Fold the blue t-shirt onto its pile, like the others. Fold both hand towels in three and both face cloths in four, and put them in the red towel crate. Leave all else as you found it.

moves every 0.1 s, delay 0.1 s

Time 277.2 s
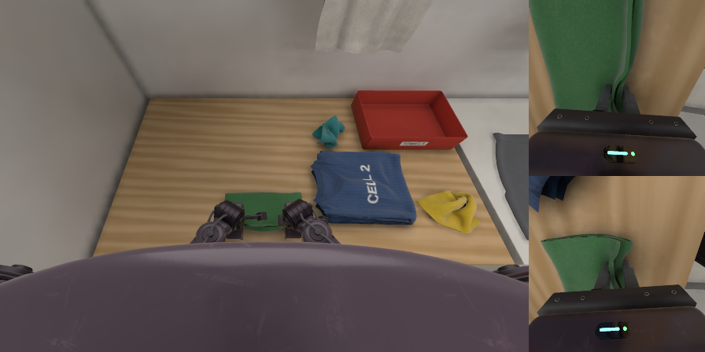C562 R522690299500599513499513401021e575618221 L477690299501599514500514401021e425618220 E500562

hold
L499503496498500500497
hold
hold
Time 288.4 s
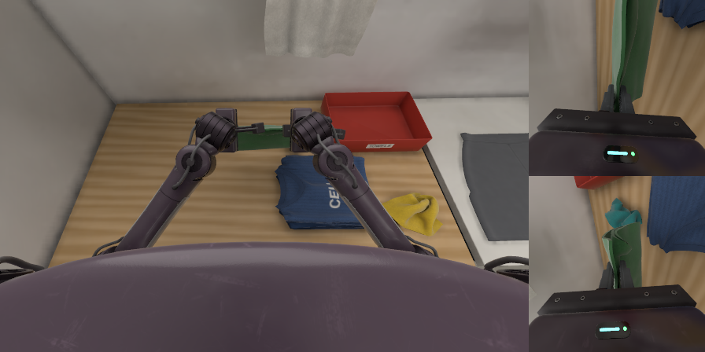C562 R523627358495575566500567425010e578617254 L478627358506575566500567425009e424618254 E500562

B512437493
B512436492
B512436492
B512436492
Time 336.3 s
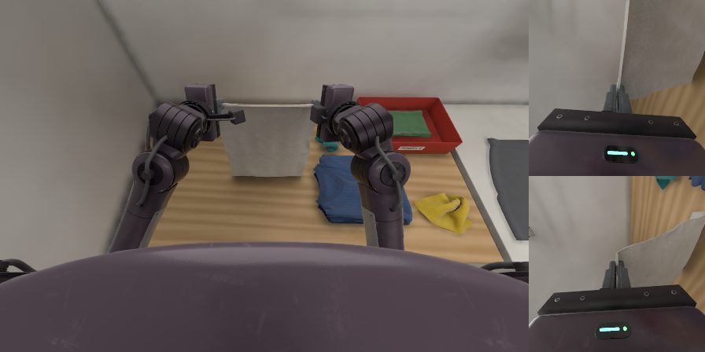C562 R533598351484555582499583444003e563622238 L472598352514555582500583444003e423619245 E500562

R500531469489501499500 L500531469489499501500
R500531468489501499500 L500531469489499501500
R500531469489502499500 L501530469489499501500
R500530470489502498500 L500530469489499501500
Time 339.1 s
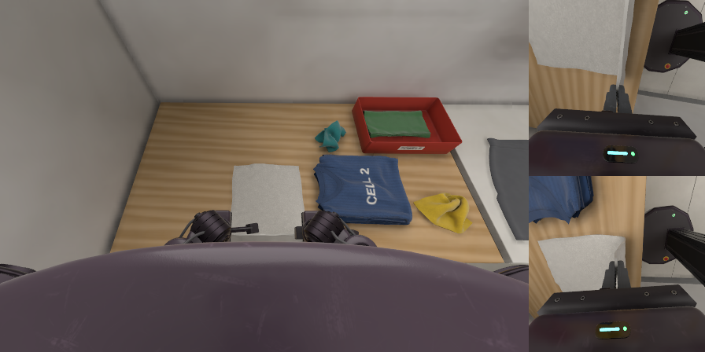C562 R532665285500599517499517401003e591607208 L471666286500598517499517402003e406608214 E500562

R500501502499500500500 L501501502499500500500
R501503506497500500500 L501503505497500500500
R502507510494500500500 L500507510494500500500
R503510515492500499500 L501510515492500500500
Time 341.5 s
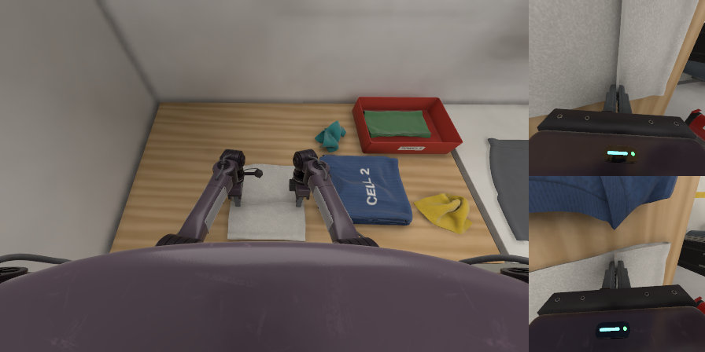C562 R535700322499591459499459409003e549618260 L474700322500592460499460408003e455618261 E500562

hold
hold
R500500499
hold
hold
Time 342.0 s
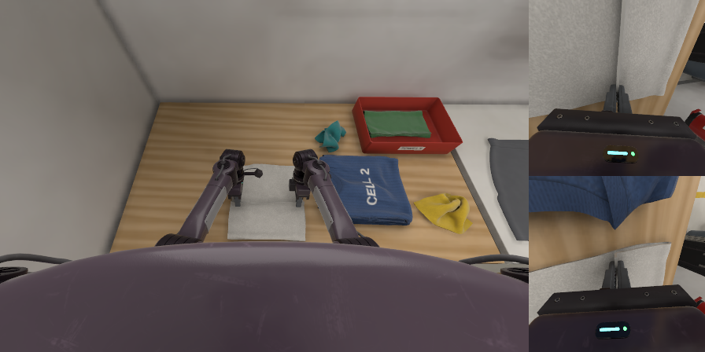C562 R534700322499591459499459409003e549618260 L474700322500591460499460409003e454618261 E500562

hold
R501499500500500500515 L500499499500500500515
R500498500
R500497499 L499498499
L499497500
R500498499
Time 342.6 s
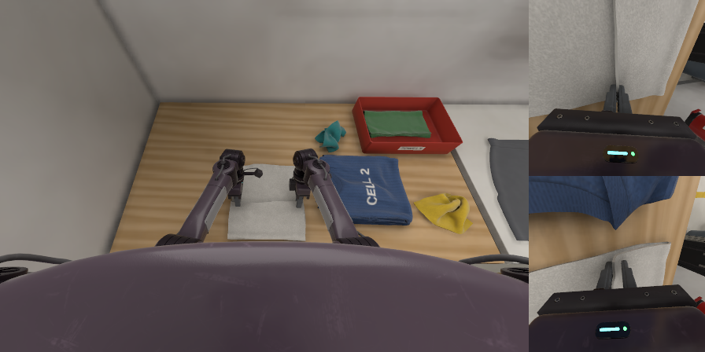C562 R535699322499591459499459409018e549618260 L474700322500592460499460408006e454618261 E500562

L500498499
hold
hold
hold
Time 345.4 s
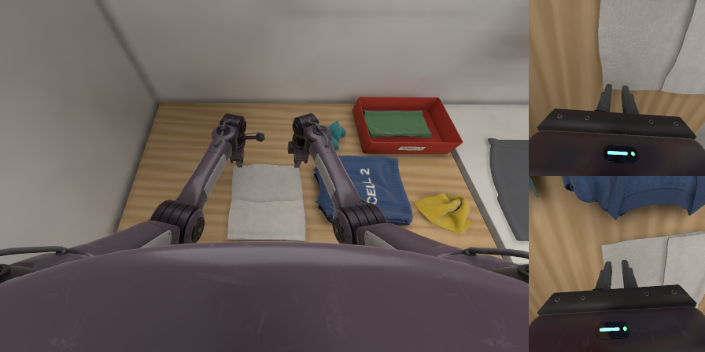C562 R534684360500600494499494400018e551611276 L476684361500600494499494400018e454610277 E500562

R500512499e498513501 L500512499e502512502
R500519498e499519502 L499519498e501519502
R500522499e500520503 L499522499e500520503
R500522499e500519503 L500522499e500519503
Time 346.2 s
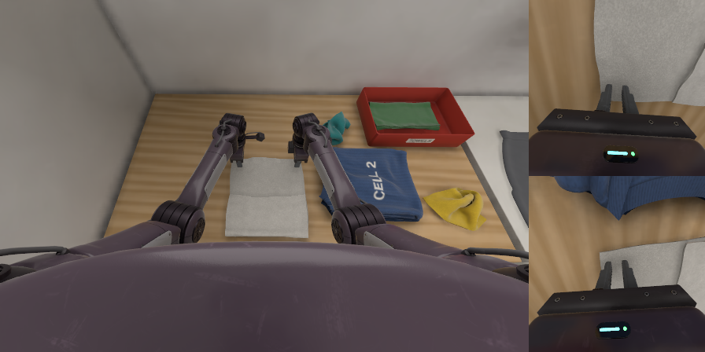C562 R534683360500600494499494400018e550611275 L475683361500600494499494400018e454610277 E500562

hold
hold
hold
R500500500501500500527 L500500500501500500527
R499501501 L499500502
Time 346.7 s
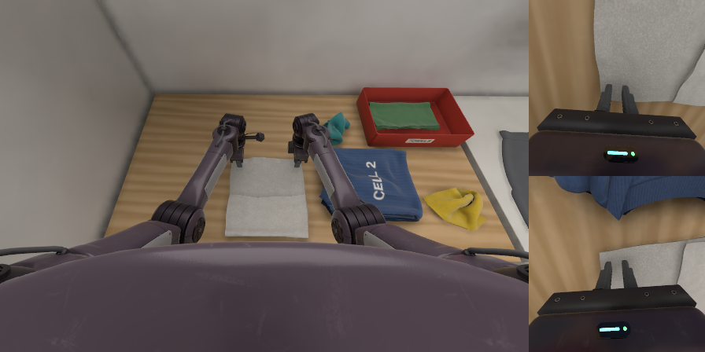C562 R534684360500600494499494400018e550611276 L475684361500600494499494400018e454610277 E500562

R498502503 L499501503500500499500
R498502504 L499502504
R498503504 L499504504
R499504503 L499504503
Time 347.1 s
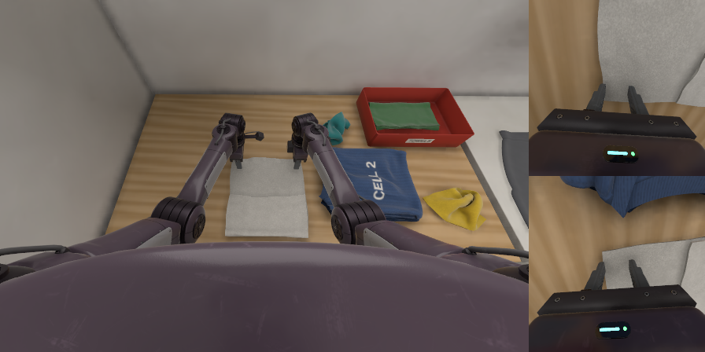C562 R533685362500600495499495400045e550610278 L475685363500600495499495400045e455609279 E500562

R500504502 L499504501
R500505500 L499504501
R500505500 L499505500
R500505499 L500506499
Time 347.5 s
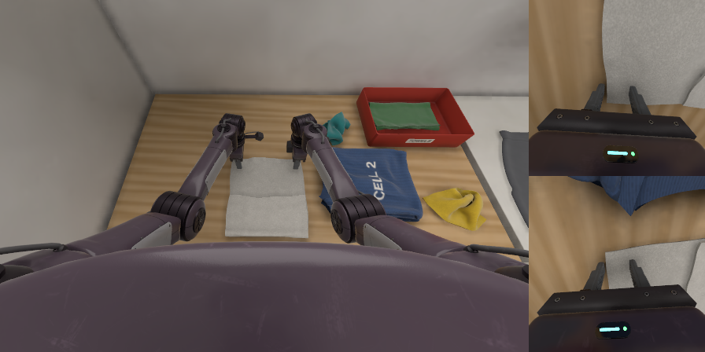C562 R533687364500600495499495400045e550608280 L475687364500600495499495400045e455607282 E500562

R500505499 L500504499
R500503499 L500502499
R500502498
hold
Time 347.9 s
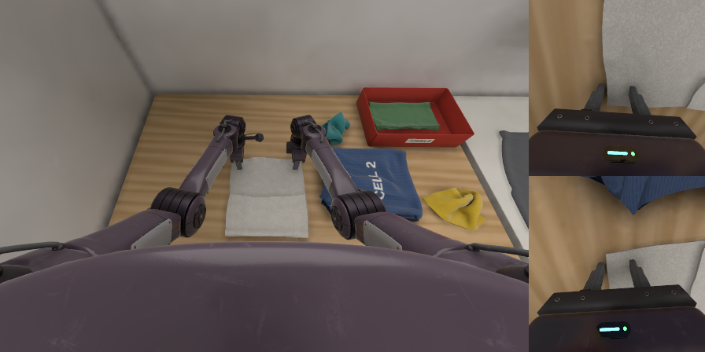C562 R533689364500600495499495400045e550607282 L475689365500600495499495400045e455605284 E500562

hold
R500502499501500500497 L499502499501500500497
hold
hold
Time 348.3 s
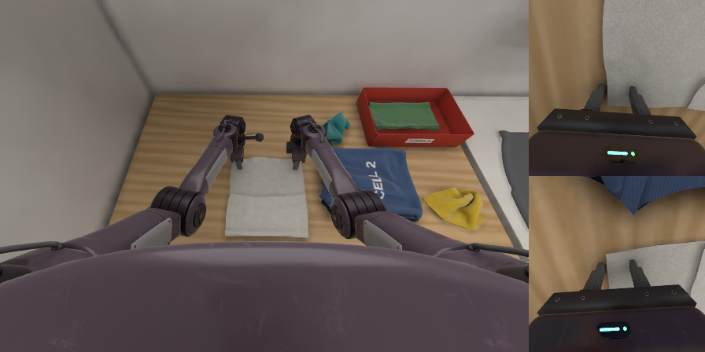C562 R533689365500600495499495400045e550607282 L475689365500600495499495400045e455605284 E500562

R500502498500501501497
L500502499500500500497
R500502499500500500497
L499502498501500500497
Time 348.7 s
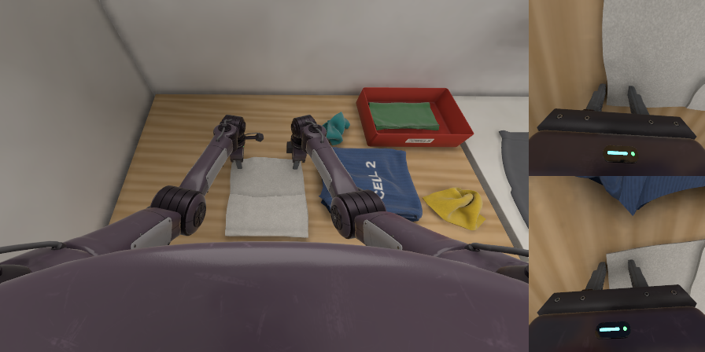C562 R533689365499600495498495400038e549607282 L475689365500600495499495400041e455605284 E500562

R500502499501500500497
L499502499500499500497
R500502499501500500497
L500502499501500500497
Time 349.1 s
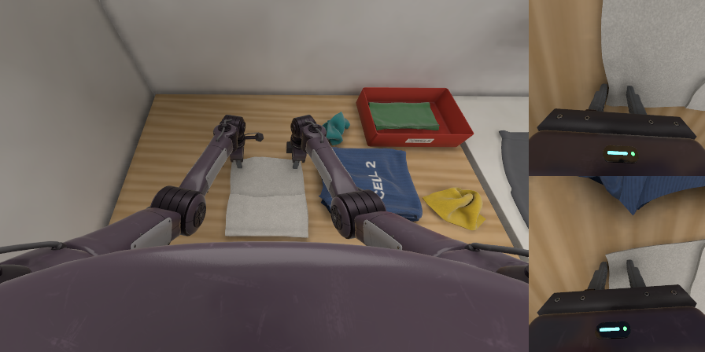C562 R533689365500600495499495400033e549607283 L475689365501600495499495400035e455605284 E500562

R500502499500500500497
L499502498500500500497
R500502499501500500497 L499502498500500500500
L499502499501500500497
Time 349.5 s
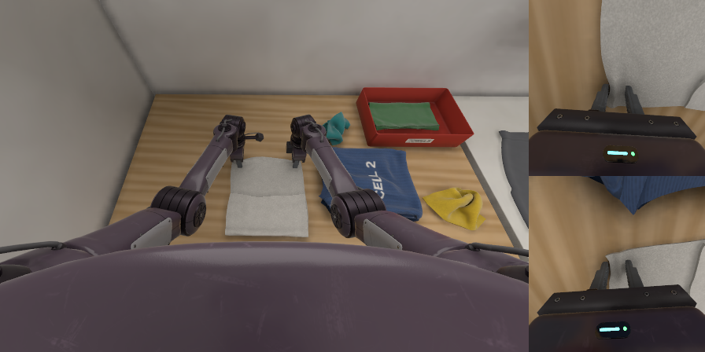C562 R533689365500600495499495400028e549607283 L475689365501600495499495400030e455605284 E500562

R500502498500500500497
R500503498500500500500 L499502498500500500497
R500503499501500500497
L499502499500500500497
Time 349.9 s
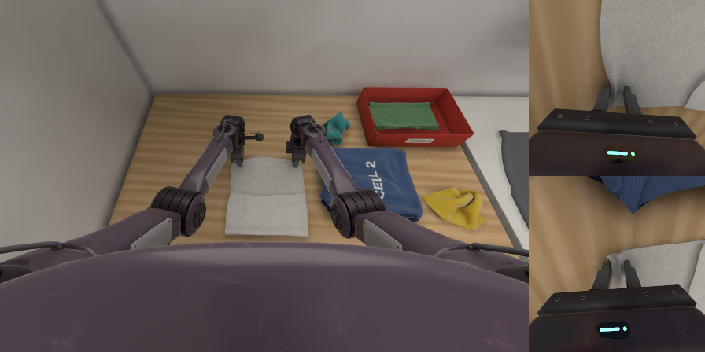C562 R533689365500600495499495400023e549607283 L475689365501600495499495400024e455605284 E500562

R501503498500500500497
L499502499501500501497
R501503499500500500497
L499502499500500500497
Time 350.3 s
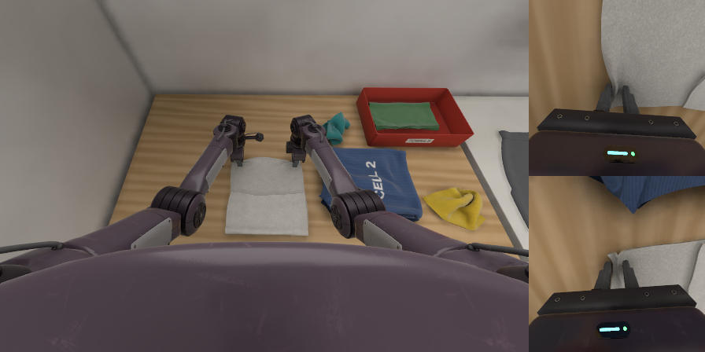C562 R533689365500600495499495400018e550607283 L475689365500600495499495400019e455605284 E500562

R501503498501500500497
L499502498500500500497
R501503498500500500497
L499502499501500500497
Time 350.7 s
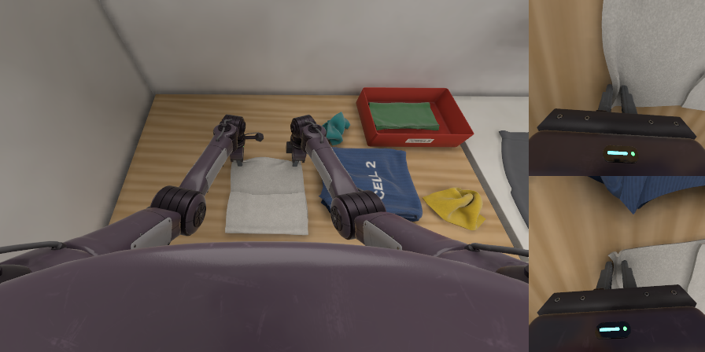C562 R533689365500600496499496400014e550607282 L475689365501600495499495400014e455605284 E500562

R501503498500500500497
L499503498500500500497
R501503499500500500497
hold
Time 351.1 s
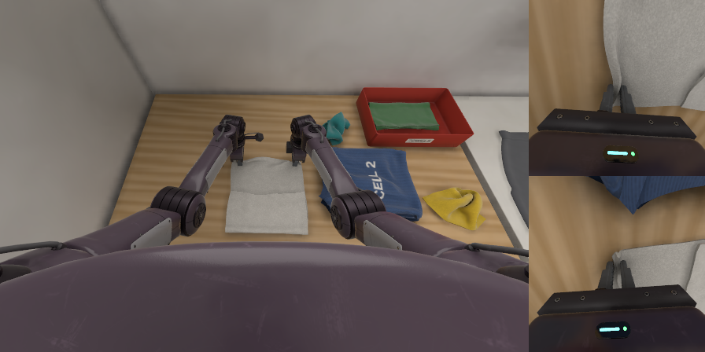C562 R533689365500600495499495400011e550607283 L475689366501600495499495400012e455605284 E500562

hold
R501503498
R501503497 L499502496
R501503495500500500497 L499502495
R501503494 L499503494500500501497
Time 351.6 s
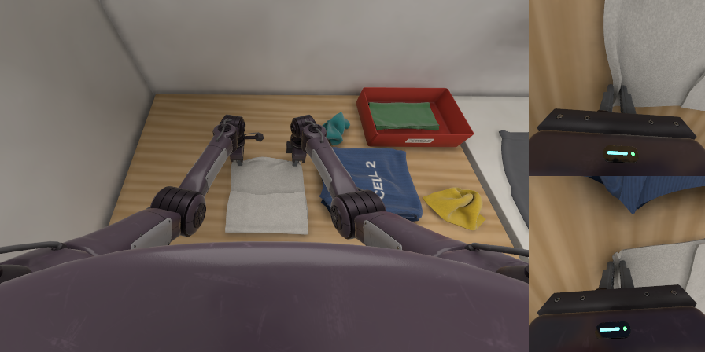C562 R533689365500600495499495400010e550607282 L475689365501600495499495400011e455606284 E500562

R501503493 L499502493500500501507
R501503492 L499502492
R501503492 L499502492
R500503493 L499502492
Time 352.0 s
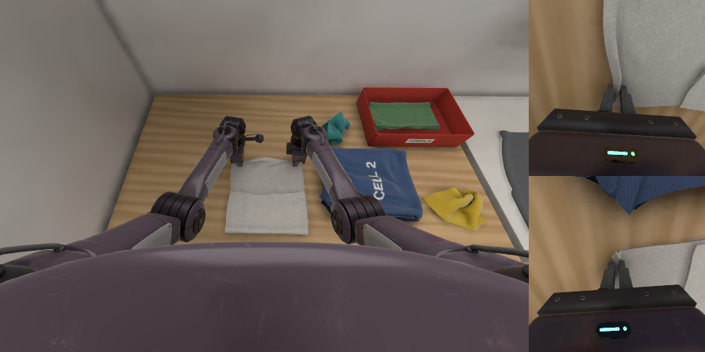C562 R533689363500600495499495400007e550609279 L475689364500600496498496400011e455607281 E500562

R500503493 L499502493
R501503492 L499502494
R501502492 L499502494
R501502493 L500502493
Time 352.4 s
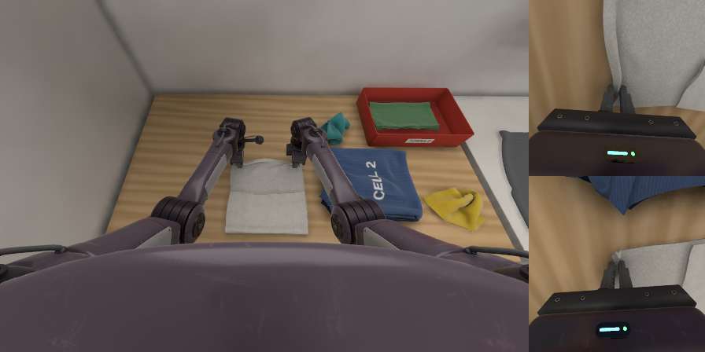C562 R533689361500600496499496400007e550610278 L475689362500600496498496400010e454609279 E500562

R501503494 L500502493
hold
hold
hold
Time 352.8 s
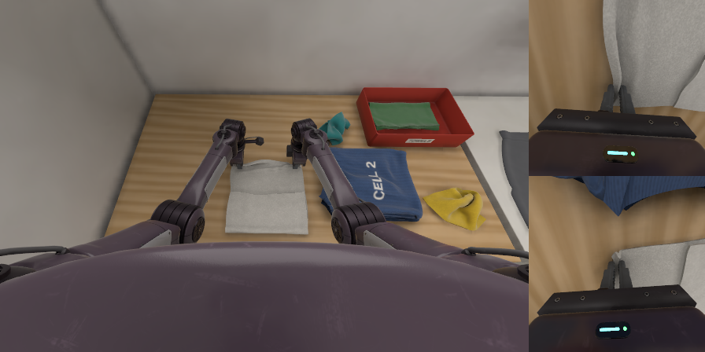C562 R533689360499600496499496400007e550611277 L475689361500600496498496400010e454610278 E500562

L499502497
L499502497500499500490
hold
L499502497499500500500
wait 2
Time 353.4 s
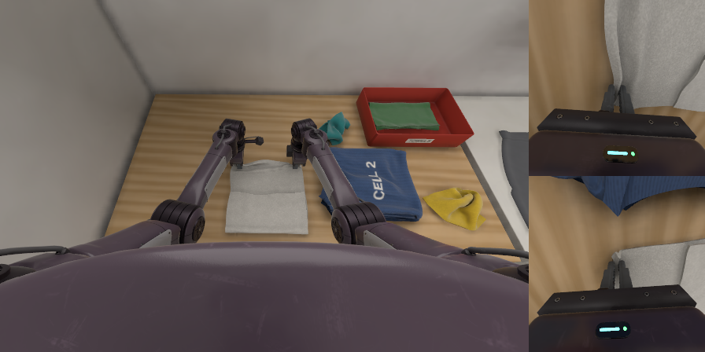C562 R533689361499600496499496400007e550611277 L475689361501600495499495400006e454610278 E500562

hold
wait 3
R500500496500501500500 L499502496
R500498494 L499499495501500500500
R501493492502500500500 L499494492502500500500
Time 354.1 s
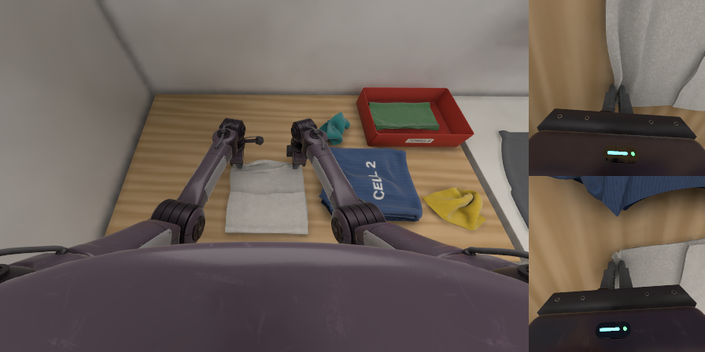C562 R533689360499600496499496400007e550611276 L475688361501600495499495400005e454610278 E500562

R500487490 L499490489502500500500
R500483486503500499500 L498485485503500500500
R500481483504500499500 L498481482504500500500
R500480479504500500500 L499480479504500501500
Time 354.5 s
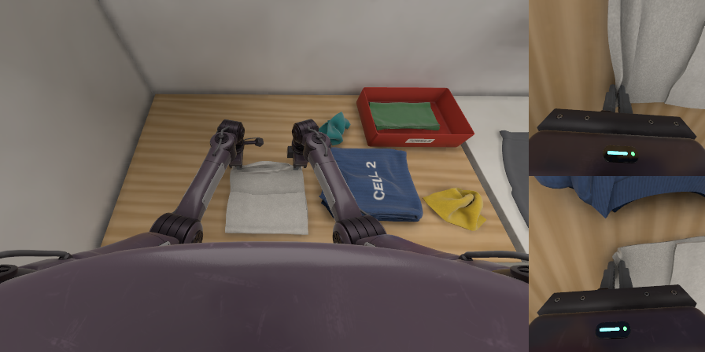C562 R533684356500600499499499400007e551615268 L475684356501600499499499400004e453614269 E500562

R500480479504500500500 L500480479504500501500
R500482479505500500500 L500481479505500500500
R500482479506500500500 L500482478506500499500
R500482477506500500500 L500482477506500499500
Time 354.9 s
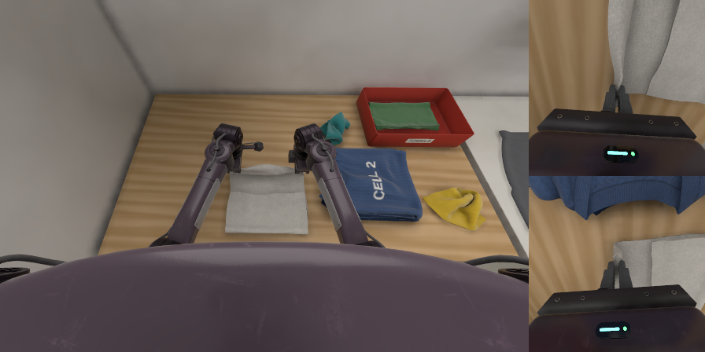C562 R533675347500600506499506400007e553620256 L475675348500600506499506400004e449620257 E500562

R500483476507500501500 L499483477507500499500
R500486476508500501500 L499486476508500500500
R500489476508500501500 L500489476508500500500
R500495477508500501500 L500495477508500499500
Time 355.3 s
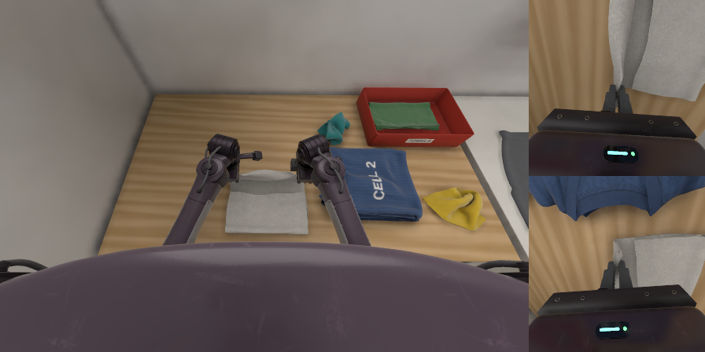C562 R532668337499598517499517402007e558622241 L474668338502599517499517401004e442622244 E500562

R500500477508500501500 L500500477509500498500
R500506477508499501500 L500506477509500498500
R500510477509499501500 L500510476509501499500
R500513476510500501500 L500513476510501499500e471490476
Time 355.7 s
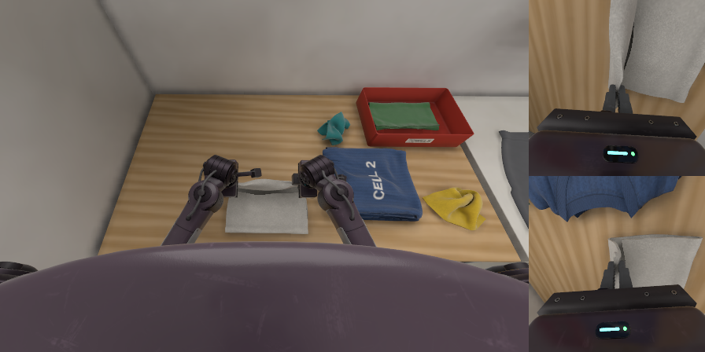C562 R532668328497596530499530404007e568621228 L474668328504596529500529404004e432621231 E500562

R500515476509500502500e541484484 L500515477510500498500e471489479
R500515476508499502500e535484489 L500514477509500499500e470488485
R499513477508499501500e533483494 L499513476508501499500e471487489
R499512477508499500500e528484497 L499513476508501499500e476487490
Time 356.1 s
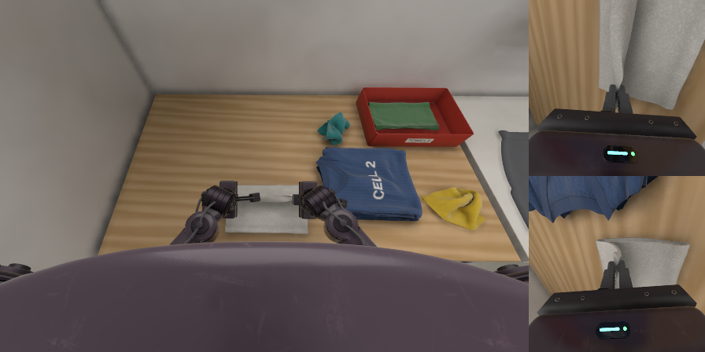C562 R532674318495590542499542409007e586614221 L474674318506590543500543410004e419616223 E500562

R500513476508500501500 L500513477508500499500e482489491
R501513477507500501500 L501513477507500499500
R501512478506500500500 L501512478506500500500
R501510481505500500500 L500510482505500500500
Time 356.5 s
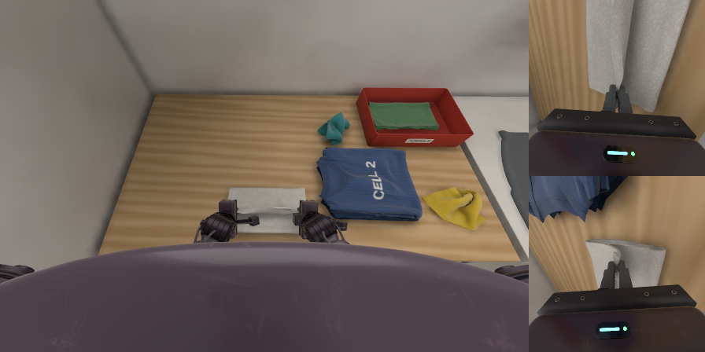C562 R532680308494585552498552415007e596608219 L475680308508585552500552415004e410612218 E500562

R501508485504500500500 L500508485504501500500
R500506490 L500505490
R500503494501500500500 L500503494502500500500
L500502497
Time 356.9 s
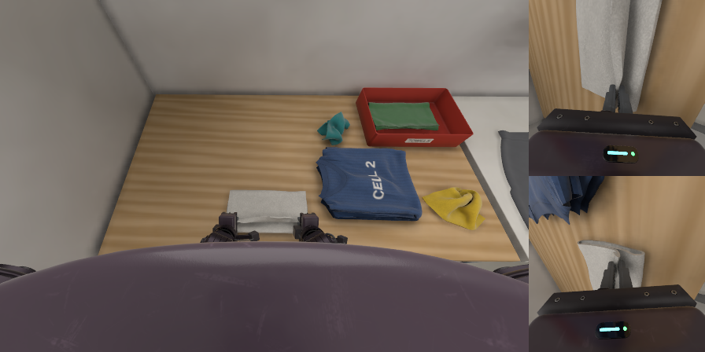C562 R533684302494582557499557418007e597606216 L475684302508582557499557418004e409610216 E500562

hold
R500500499
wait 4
L500499500
hold
hold
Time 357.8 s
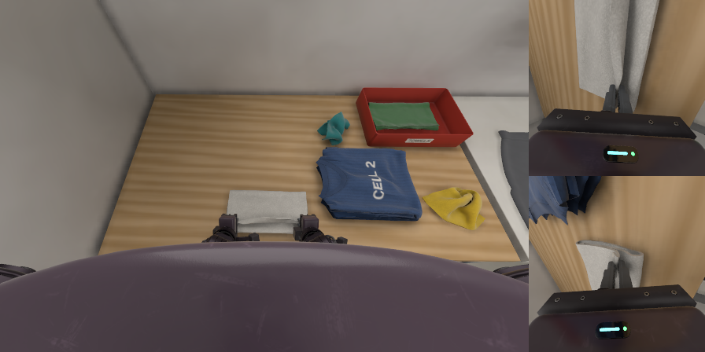C562 R533684301494582557498557418007e598606216 L475684302508581558499558418004e409610215 E500562

hold
R500499499501500500517 L499499499500500500520
R500499498
R500499498 L500499498
R500498498 L500498498
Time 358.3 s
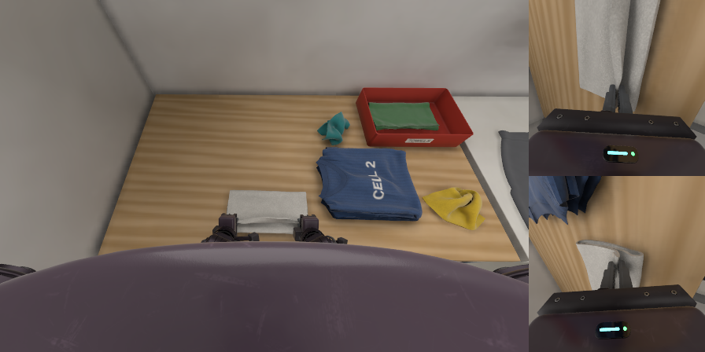C562 R532684301494581558498558419007e598606216 L474684302508581557499558418004e408610215 E500562

R500498498 L500498498
hold
R500499499 L500499499
hold
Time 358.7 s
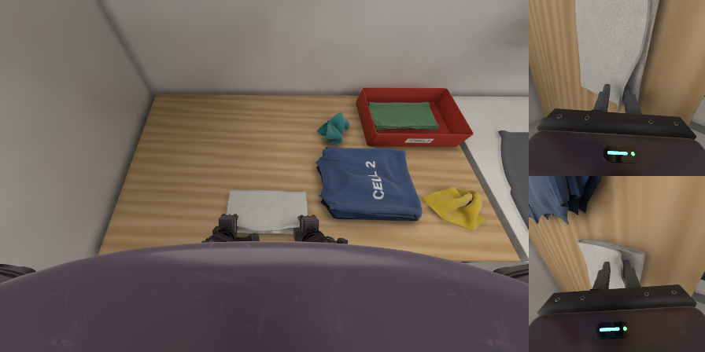C562 R532684300494581558498558419024e598606216 L475683301508581558499558418024e408609215 E500562

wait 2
R500499496499500500500 L500499496499500500500
R500498492498500500500 L500499492
R500498487497500500500 L500498487497500500500
R499497483495500500500 L500496483494500500500
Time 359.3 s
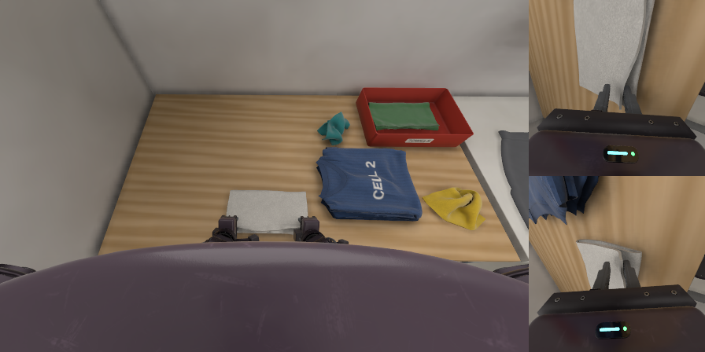C562 R533683298494582556498556417024e598605215 L475683299508582556499556417024e408609214 E500562

R499495483492500500500 L499495482492500500500
R500493485490500499500 L499493484490500500500
R500492488488500499500 L500492488488499501500
R499491491486501499500 L501491491487499502500
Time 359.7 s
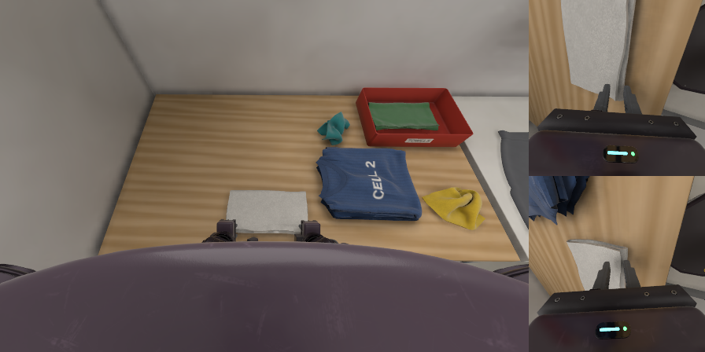C562 R532681291494589545499545411024e600603214 L474681292507589544499545411024e406607213 E500562

R498490495486501498500 L501491496487499502500
R497491499487500498500 L502491499487500502500
R496492501488500498500 L504492501487500503500
R494492502489501497500 L506492503488499503500
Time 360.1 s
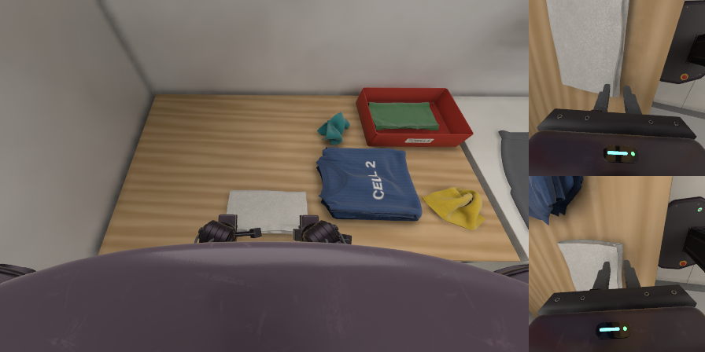C562 R531677290497597526499526403024e595606211 L475677290504597526499526403024e410610213 E500562

R495494503491501498500 L505494503492499502500
R497496503494500499500 L503496503495500501500
R498498500 L502498501497500501500
hold
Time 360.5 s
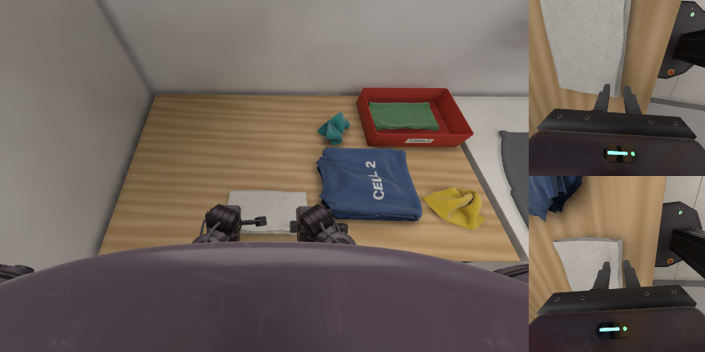C562 R530675291499599514499514401024e583612210 L477675292501599515499515401024e417614218 E500562

hold
hold
R498501501500500500531 L501501500500500500531
R497503502 L502503501
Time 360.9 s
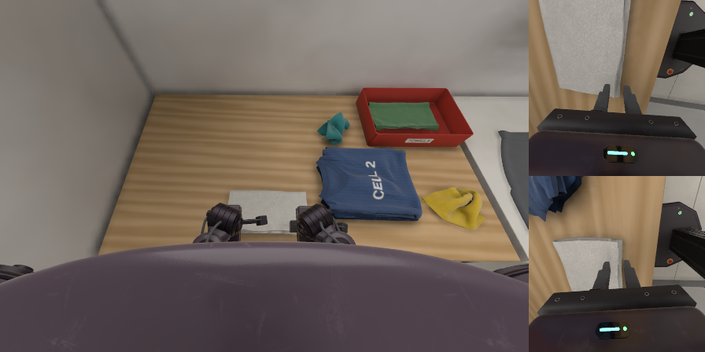C562 R530675291500599514499514401024e583612211 L477675292500599514499514401024e417615219 E500562

R495506504 L505506503
R494508505499500500500 L506508504499500500500
R494510504 L506510505
R494510504 L505511504
